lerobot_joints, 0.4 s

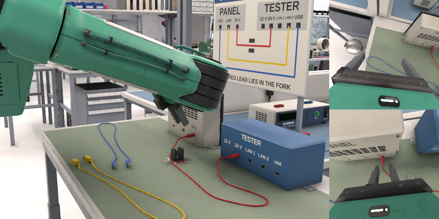R joints 70 0 -88 87 -141 84 79, 595 160 92, 51 9 -86, 16 -99 -1, 29. L joints -31 63 38 136 -125 78 34, 443 481 204, 60 8 -79, 12 -99 0, 110. Torso joints 708. Base. Camera 108 -863 368, 38 90 -21, 92 -39 0
{"right_j1.pos": 69.8, "right_j2.pos": 0.0, "right_j3.pos": -87.5, "right_j4.pos": 87.3, "right_j5.pos": -140.7, "right_j6.pos": 84.3, "right_j7.pos": 78.9, "right_grip.pos": 26, "left_j1.pos": -30.6, "left_j2.pos": 63.1, "left_j3.pos": 38.0, "left_j4.pos": 136.2, "left_j5.pos": -124.8, "left_j6.pos": 78.1, "left_j7.pos": 33.8, "left_grip.pos": 100, "t1.pos": 707.8, "forward.pos": 0.0, "left.pos": 0.0, "turn_left.pos": 0.0}

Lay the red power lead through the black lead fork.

{"right_j1.pos": 71.4, "right_j2.pos": 6.9, "right_j3.pos": -86.0, "right_j4.pos": 93.7, "right_j5.pos": -129.8, "right_j6.pos": 80.8, "right_j7.pos": 62.2, "right_grip.pos": 26, "left_j1.pos": -30.6, "left_j2.pos": 63.1, "left_j3.pos": 38.1, "left_j4.pos": 136.2, "left_j5.pos": -124.8, "left_j6.pos": 78.1, "left_j7.pos": 33.8, "left_grip.pos": 100, "t1.pos": 707.8, "forward.pos": 0.1, "left.pos": 0.1, "turn_left.pos": 0.0}
